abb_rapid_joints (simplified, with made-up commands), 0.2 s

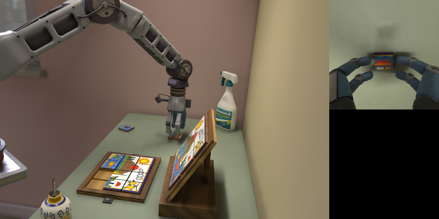R joints 11 55 75 0 50 -40, 967 -135 803, 0 0 -100, 87 48 0, 51, tips 19 -33 132, 18 34 133, -18 33 132, -18 -33 133. Torso joints 371. Base. Camera 142 -841 1242, 69 65 -31, 69 -72 4
MoveAbsJ [11.3,54.8,74.8,-0.2,50.4,-40.1], v10, fine, tool0;
g_MoveTo 51.2;
Set_thumb [18.6,-33.5,132.4];
Set_index [18.4,33.7,132.7];
Set_middle [-18.4,33.2,132.4];
Set_ring [-18.4,-33.2,132.5];
Set_torso [370.8];
Set_base [0.0,0.0,0.0];

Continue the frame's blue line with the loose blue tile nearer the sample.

MoveAbsJ [11.4,56.0,75.0,0.3,49.1,-41.0], v80, fine, tool0;
g_MoveTo 50.9;
Set_index [18.4,33.7,132.8];
Set_middle [-18.4,33.7,133.0];
Set_ring [-18.4,-32.9,132.5];
Set_base [0.1,-0.1,0.0];
